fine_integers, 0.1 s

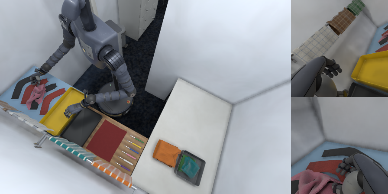R 572 -418 840, 63 39 -67, 53 -85 0, 28, tips 15 25 124, 21 68 125, 4 68 125, -12 69 121, -27 71 109. L 489 141 1013, 49 -7 -87, -78 41 -47, 46, tips 15 -16 124, 21 -78 125, 4 -77 125, -13 -78 121, -28 -80 109. Base. Camera 374 665 2085, -35 -17 -92, -67 73 12
57175,-41815,84032,-25745,-7385,-11549,2777,1533,2527,12378,2112,6784,12517,403,6824,12517,-1229,6869,12129,-2742,7101,10924,48879,14096,101270,-14518,22914,-4566,4620,1507,-1640,12431,2095,-7771,12519,378,-7749,12486,-1258,-7783,12149,-2758,-8003,10941,0,0,0

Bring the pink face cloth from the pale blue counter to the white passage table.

57950,-41432,83316,-25761,-7385,-11546,2810,1545,2495,12384,2110,6803,12521,405,6842,12524,-1234,6841,12135,-2748,7082,10923,48882,14108,101267,-14520,22914,-4572,4610,1498,-1651,12431,2098,-7805,12516,374,-7792,12485,-1260,-7765,12146,-2752,-7988,10943,0,0,2
